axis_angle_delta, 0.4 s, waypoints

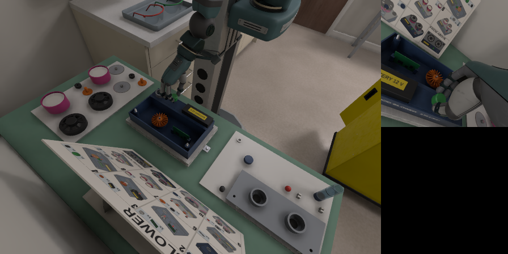R -45 -430 97, 0 0 -100, -27 -96 0, 19, tips 14 28 125, 24 61 126, 6 63 125. Base. Camera 244 -793 563, -29 50 -81, 82 57 6

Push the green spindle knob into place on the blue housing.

position: 0.0 -0.1 -0.2; rotation: 0.06 0.91 -0.42 0.1; gripper: 0.4; thumb: 0.1 1.1 -0.2; index: -0.1 -0.5 -0.2; middle: 0.0 -0.4 -0.2
base: 0.0 0.0 0.0
